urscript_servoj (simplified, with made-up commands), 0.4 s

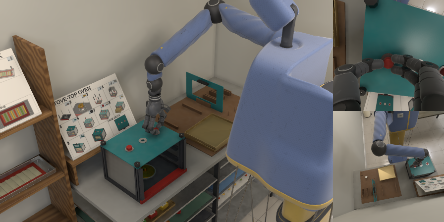R joints 96 15 -113 106 -66 1 80, 664 60 231, -2 4 -100, -16 99 4, 16, tips 0 -22 158, 15 16 161, -15 16 161. Torso joints 901. Base. Camera -581 1253 1440, 59 -60 -54, -72 -69 -2
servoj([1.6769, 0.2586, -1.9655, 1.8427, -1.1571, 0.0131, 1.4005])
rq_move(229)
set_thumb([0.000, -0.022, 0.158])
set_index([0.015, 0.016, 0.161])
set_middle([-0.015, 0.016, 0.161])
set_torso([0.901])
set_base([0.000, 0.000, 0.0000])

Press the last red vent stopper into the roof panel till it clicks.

servoj([1.6733, 0.2579, -1.9668, 1.8415, -1.1553, 0.0090, 1.4000])
rq_move(253)
set_thumb([0.000, -0.007, 0.151])
set_index([0.015, 0.001, 0.152])
set_middle([-0.015, 0.002, 0.153])
set_base([0.000, 0.000, 0.0002])
